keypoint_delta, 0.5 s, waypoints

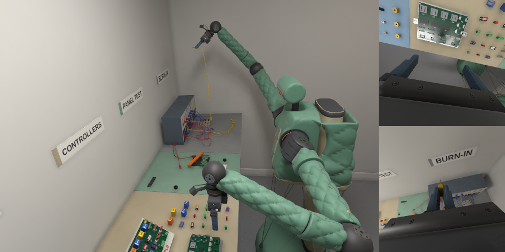R 38 208 2036, -75 64 16, 21 0 98, 11. L 40 732 747, 0 100 0, 20 0 98, 110. Base. Camera 987, -4 40 91, 100 10 0

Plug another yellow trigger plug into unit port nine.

R570512590503500512498500491 L500500501500500499500499499 B500500500
